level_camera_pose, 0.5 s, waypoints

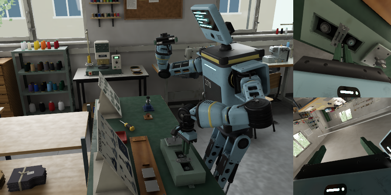R 108 186 1450, -4 -6 -100, 99 -13 -3, 110. L 181 671 1058, 0 100 1, -42 -1 91, 8. Base. Camera 1619, -1 34 94, 100 2 0
R527546613496494400599487497110 L545668514500600501458499591008 B500500500

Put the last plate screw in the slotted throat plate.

L550670511500600501464499593000
